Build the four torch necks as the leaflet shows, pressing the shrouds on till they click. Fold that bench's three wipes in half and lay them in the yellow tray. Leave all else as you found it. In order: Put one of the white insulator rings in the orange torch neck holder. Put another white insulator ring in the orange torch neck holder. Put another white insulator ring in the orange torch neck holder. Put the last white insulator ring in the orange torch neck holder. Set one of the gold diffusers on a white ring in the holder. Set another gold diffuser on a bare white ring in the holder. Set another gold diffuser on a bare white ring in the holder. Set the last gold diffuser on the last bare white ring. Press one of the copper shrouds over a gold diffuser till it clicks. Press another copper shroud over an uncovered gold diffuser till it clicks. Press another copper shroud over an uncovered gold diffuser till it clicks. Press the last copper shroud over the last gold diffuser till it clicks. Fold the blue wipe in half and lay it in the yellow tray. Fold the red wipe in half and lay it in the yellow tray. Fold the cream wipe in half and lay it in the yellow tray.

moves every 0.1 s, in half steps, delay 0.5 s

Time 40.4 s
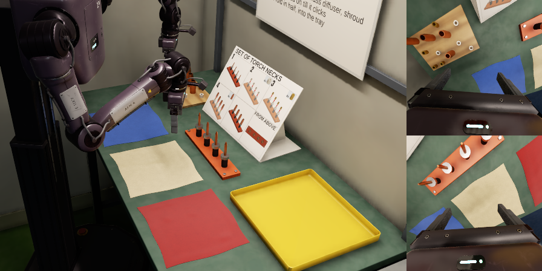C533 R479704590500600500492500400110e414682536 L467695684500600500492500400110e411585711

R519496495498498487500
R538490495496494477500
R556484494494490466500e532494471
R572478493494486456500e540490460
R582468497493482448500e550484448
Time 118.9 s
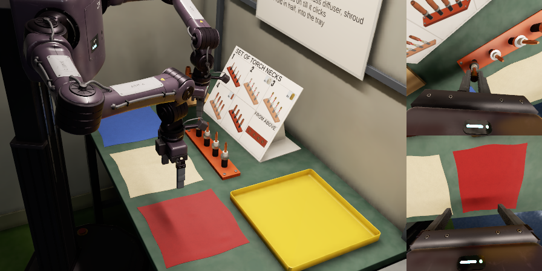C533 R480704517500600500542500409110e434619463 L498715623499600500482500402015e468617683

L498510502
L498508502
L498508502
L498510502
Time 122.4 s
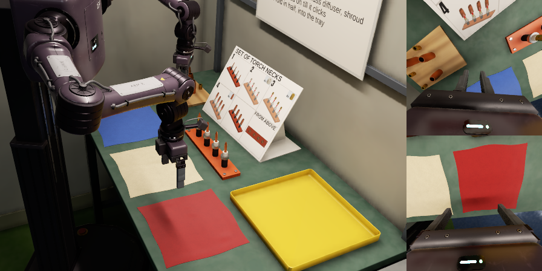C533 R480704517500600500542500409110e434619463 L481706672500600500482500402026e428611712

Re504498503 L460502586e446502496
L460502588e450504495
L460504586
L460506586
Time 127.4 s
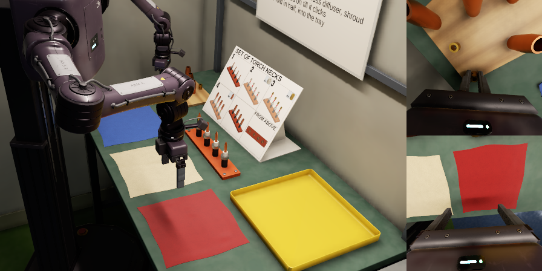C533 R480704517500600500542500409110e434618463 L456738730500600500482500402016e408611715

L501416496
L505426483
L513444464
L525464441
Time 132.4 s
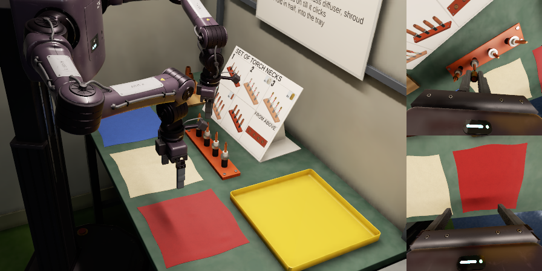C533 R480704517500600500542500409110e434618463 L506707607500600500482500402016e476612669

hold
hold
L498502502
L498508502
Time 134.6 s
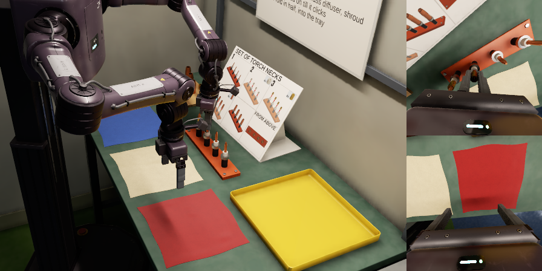C533 R480704517500600500542500409110e434618463 L506719607500600500482500402016e476618667

L498500502
hold
L500498502500500500511
hold
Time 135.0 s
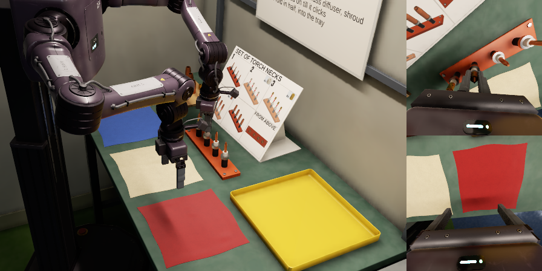C533 R480704517500600500542500409110e434618463 L506721607500600500482500402016e476619666

hold
L498498502
L498496502
L498488502
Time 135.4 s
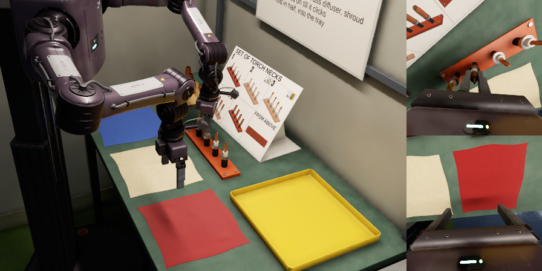C533 R480704517500600500542500409110e434618463 L506721607500600500482500402016e476619666

L498476502e502482500
L496454501
L497436504
L491436519
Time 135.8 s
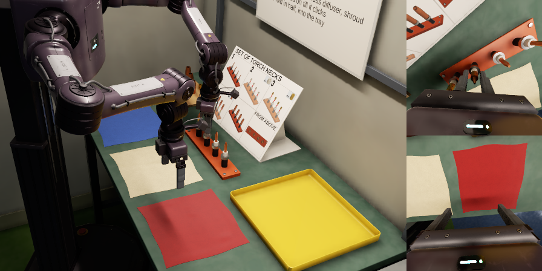C533 R480704517500600500542500409110e434618463 L507721607500600500482500402027e476619666

L483446538
L477470561
L469492584
L463502593e452492573
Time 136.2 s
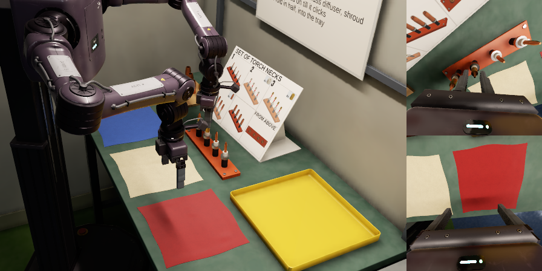C533 R480704517500600500542500409110e434618463 L506713607500600500482500402027e476616667

L463502593e449492570
L466502589e442496565
L464504589e438500562
L464502589e433500557
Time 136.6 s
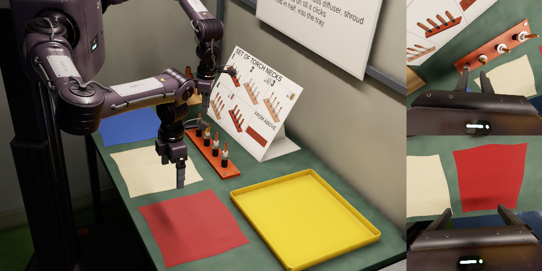C533 R480704517500600500542500409110e434618463 L503704617500600500482500402027e472610677

L466502589e428500552
L468502590e426502548
L468502590e423502541
L471502590500500500500
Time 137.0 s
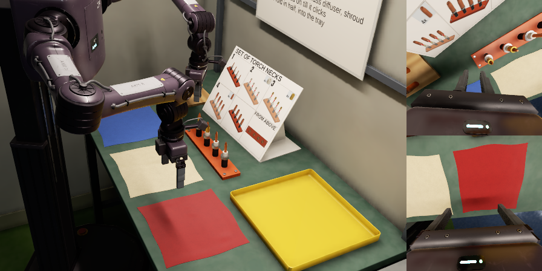C533 R480704517500600500542500409110e434618463 L495705638500600500482500402027e460609694

L477504591
L479504594
L481504594
L481504592
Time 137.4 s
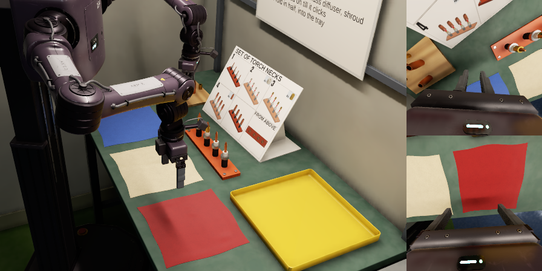C533 R480704517500600500542500409110e434619463 L488706658500600500482500402027e442609706

L481502592
L481502592
L481504592
L481504592
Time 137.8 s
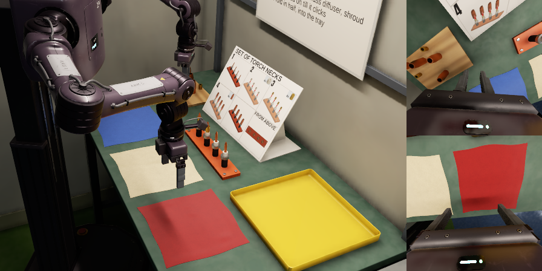C533 R480704517500600500542500409110e434618463 L483707679500600500482500402027e425610713

L481502592
L481502592
L479502592e492504499
L482504590e500506498
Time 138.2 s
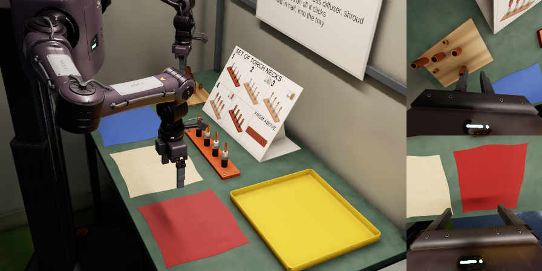C533 R480704517500600500542500409110e434618463 L479708703500600499482499402027e411611715

L483512582
L487534559
L492560531
L496570511
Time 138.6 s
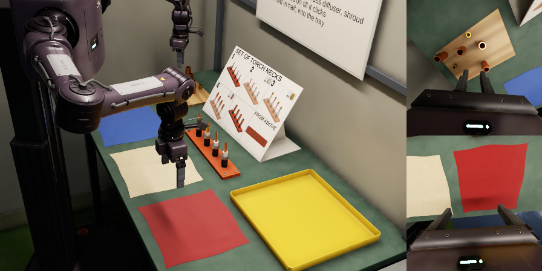C533 R480704517500600500542500409110e434618463 L475709721500600499482499402027e408611715

L498566502
L496548497
L496528497
L496522497
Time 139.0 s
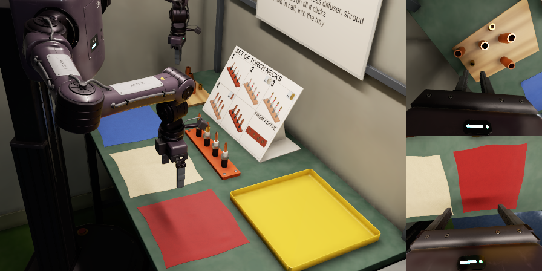C533 R480703517500600500542500409110e434619463 L472717738500600499482499402027e411612715

L496522497
L498524498
L500522498
L498518498
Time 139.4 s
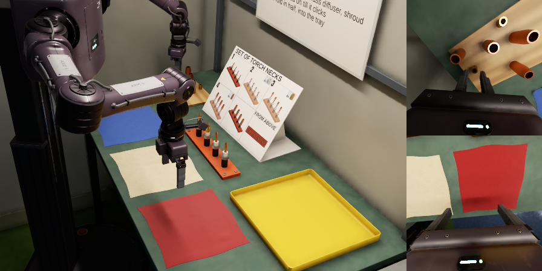C533 R480704517500600500542500409110e434619463 L472728738500600500482500402027e417613714

L498516498
L496510497
L498504498
hold
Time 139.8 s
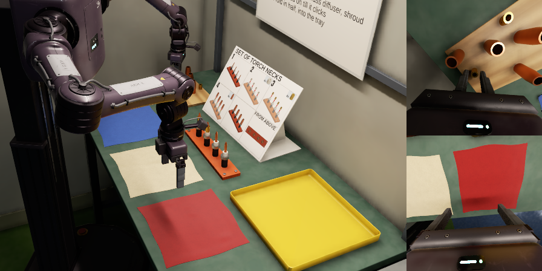C533 R480704517500600500542500409110e434619463 L472734738500600500482500402027e421614714

L498500500
hold
hold
hold
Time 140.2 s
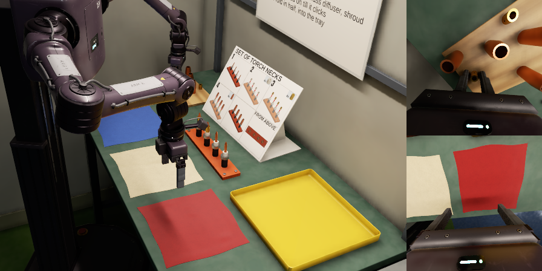C533 R480704517500600500542500409110e434619463 L472737738500600500482500402027e423615713

hold
L499496496
L497496493
L497496495
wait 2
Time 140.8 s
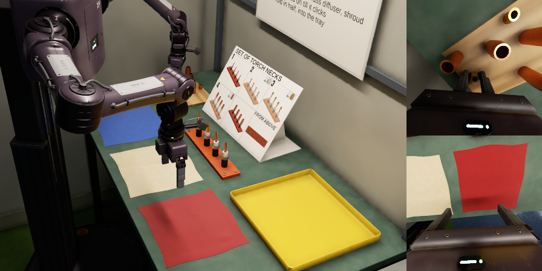C533 R480704517500600500542500409110e434619463 L472738738500600500482500402027e424615713

L498498500500500500497
L498498502
hold
hold
hold
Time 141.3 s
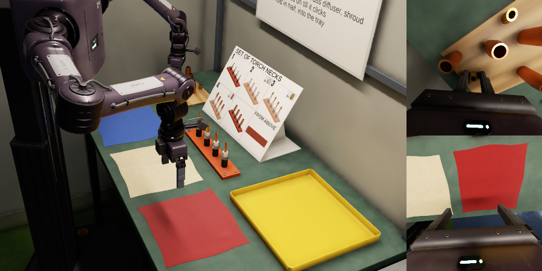C533 R480704517500600500542500409110e434619463 L472738737500600500482500402027e423615713

L496498497500500500497
hold
L498498498500500500497
hold
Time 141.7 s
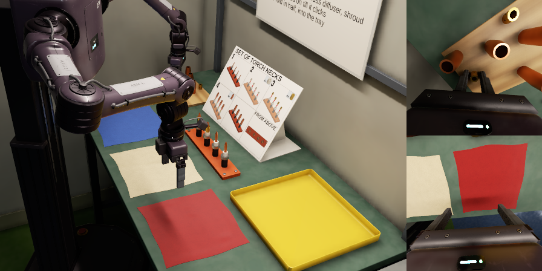C533 R480704517500600500542500409110e434619463 L472738738500600500482500402024e423615713

hold
L498496500500500498497
hold
L498498498500500500497
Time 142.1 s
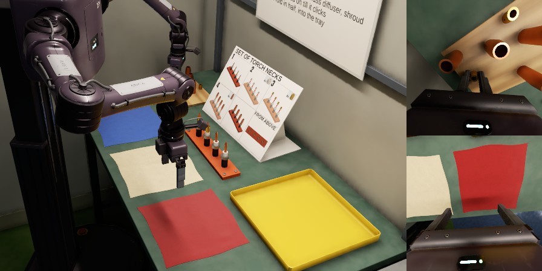C533 R480704517500600500542500409110e434619463 L472738738500600500482500402018e423615713

L498498498
hold
hold
hold
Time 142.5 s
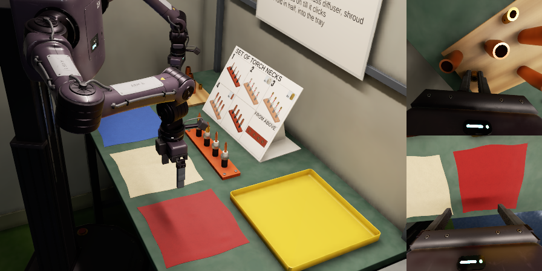C533 R480704517500600500542500409110e434619463 L472738738500600500482500402015e423615713

L498488498
L498474498
L498456498
L496438497
L498422498
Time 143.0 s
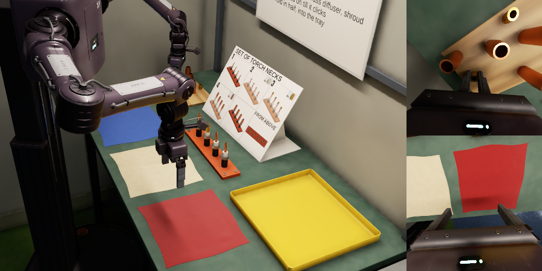C533 R480704517500600500542500409110e434619463 L472738738500600500482500402015e423615713

L499416496
L501426482
L505442462
L509464439
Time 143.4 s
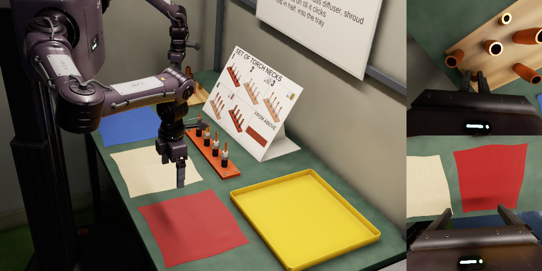C533 R480704517500600500542500409110e434619463 L472731738500600500482500402015e420614714

L515480419
L516486411
L514488411
L514488411
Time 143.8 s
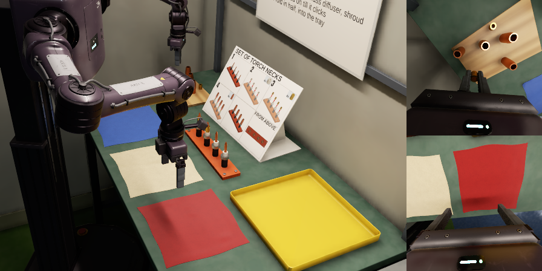C533 R480703517500600500542500409110e434619463 L472714735500600500482500402015e410611715

L514490411
L514490411
L514488411500500500500
L514488413
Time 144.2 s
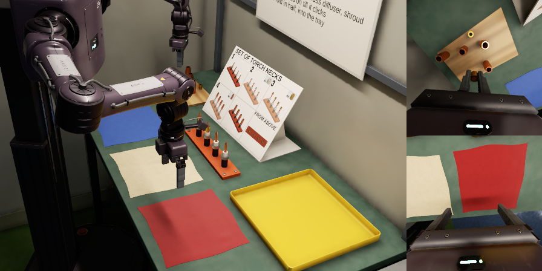C533 R480704517500600500542500409110e434619463 L476710718500600500482500402015e408611715

L514488413
L514488411
L514488413
L514488413e566496485
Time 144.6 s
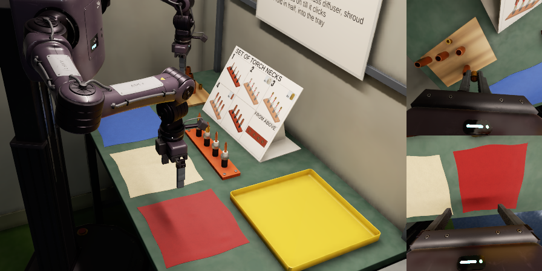C533 R480704517500600500542500409110e434619463 L480708698500600500482500402015e412611715

L514488413
L518488412
L520494414
L524496415
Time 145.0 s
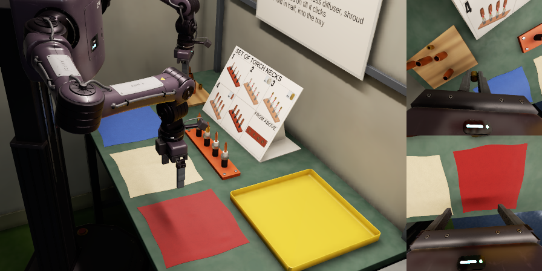C533 R480704517500600500542500409110e434619463 L483705679500600500482500402015e422611714

L527498418
L529500418e576498449
L529502416e578490439
L531500418e575486434
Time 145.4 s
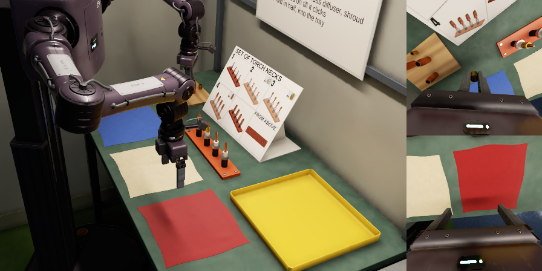C533 R480704517500600500542500409110e434618463 L488703657500600500482500402015e440611707

L531500418
L531500418
L529500418
L529502420
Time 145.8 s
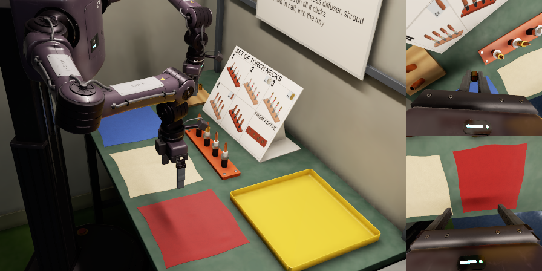C533 R480704517500600500542500409110e434618463 L495703638500600500482500402015e457611696

L531500418
L531500418e540502416
L529502420e534492415
L525500429e529484420
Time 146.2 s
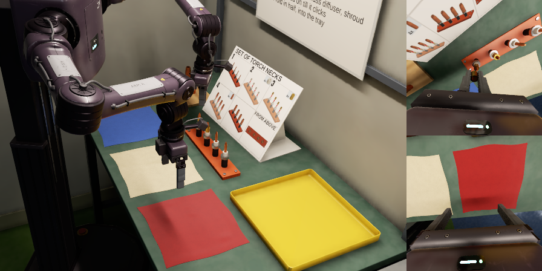C533 R480704517500600500542500409110e434618463 L502704620500600500482500402015e470611681

L523498441e519492430
L516498458e511498449
L506500477
L503500492
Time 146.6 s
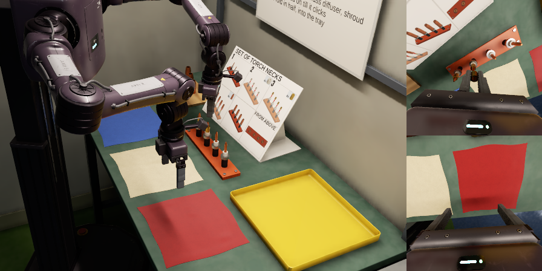C533 R480704517500600500542500409110e434618463 L509704603500600500482500402015e476612668

hold
L497498504
hold
hold
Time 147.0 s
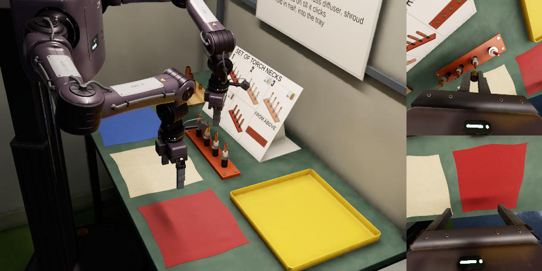C533 R480704517500600500542500409110e434618463 L513705591500600500482500402015e481610652

hold
hold
hold
L497500506
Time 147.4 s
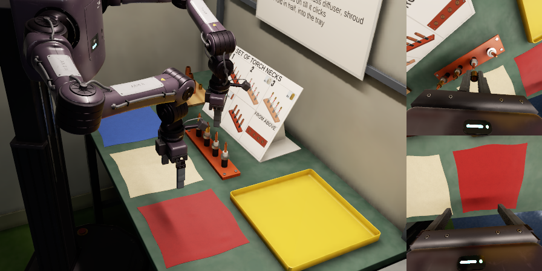C533 R480704517500600500542500409110e434618463 L514705591500600500482500402015e481610652

L497500508
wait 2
L500506500
L500514500
L498518502
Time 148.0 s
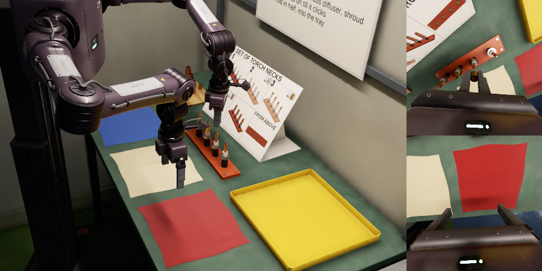C533 R480704517500600500542500409110e434618463 L514705591500600500482500402015e481610652

L498520502
L498516502
L497510504
hold
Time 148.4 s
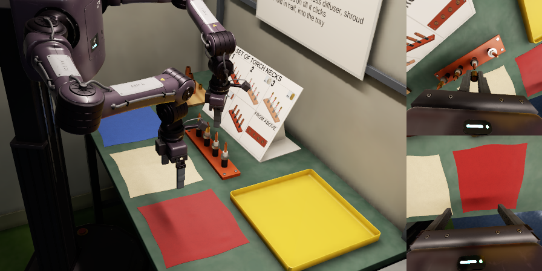C533 R480704517500600500542500409110e434618463 L514706591500600500482500402015e481610652

hold
L498498502
hold
hold
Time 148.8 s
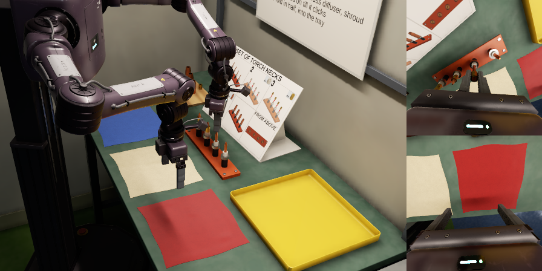C533 R480704517500600500542500409110e434618463 L514710591500600500482500402015e481613651

L498504502
L498508502
L498508502
L498508502
L495510503
L495510503
L498508502
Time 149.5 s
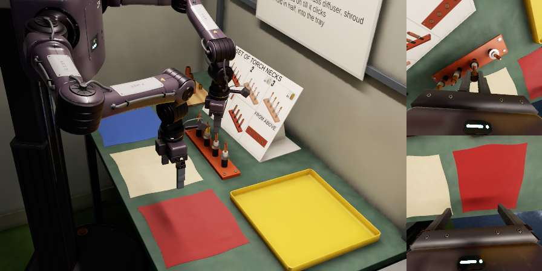C533 R480704517500600500542500409110e434618463 L514711591500600500482500402015e481613651

L500508502
L498508502
L498510502
L497510504
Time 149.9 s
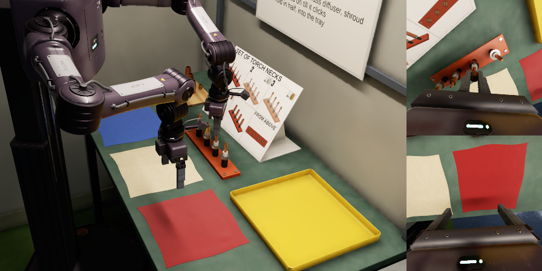C533 R480704517500600500542500409110e434618463 L513714591500600500482500402015e481615651

L497508504
L497508504
L498510502
L498510502
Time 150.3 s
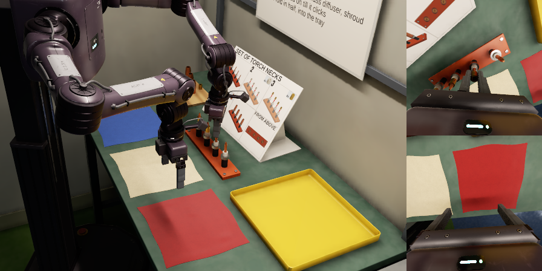C533 R480704517500600500542500409110e434618463 L514716591500600500482500402015e481616650

L498508502
L498508502
L497508504
L497504504
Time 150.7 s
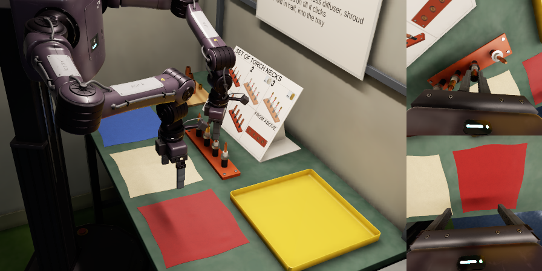C533 R480704517500600500542500409110e434618463 L514718591500600500482500402015e481617650

hold
hold
L498498502500500500512
hold
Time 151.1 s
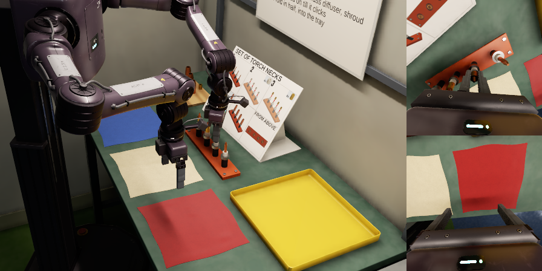C533 R480704517500600500542500409110e434618463 L514721591500600500482500402015e481619649

hold
hold
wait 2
L498494502
L498484502
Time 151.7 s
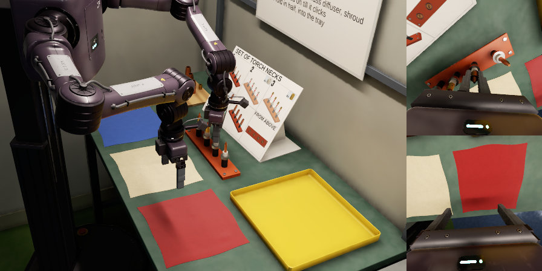C533 R480704517500600500542500409110e434618463 L514721591500600500482500402017e481619649

L498464502
L497442504e503466507
L494434511500498500500
L489438526
L479456549500496500500
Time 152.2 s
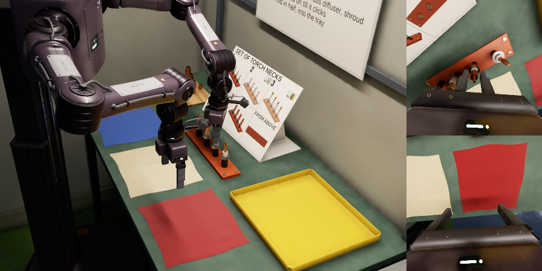C533 R480704517500600500542500409110e434618463 L514720591500600500482500402027e481619649

L470482576500494500500
L464498589500494500500
L461502593500494500500e467494581
L461502591500494500500e463492579
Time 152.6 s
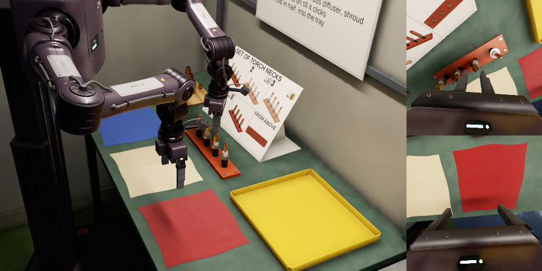C533 R480704517500600500542500409110e434618463 L513708592500600500483500401027e481613652

L464500589500494502500e456496573
L464502589500494502500e452498575
L461502591500494500500e443502569
L461502591500494500500e439500566
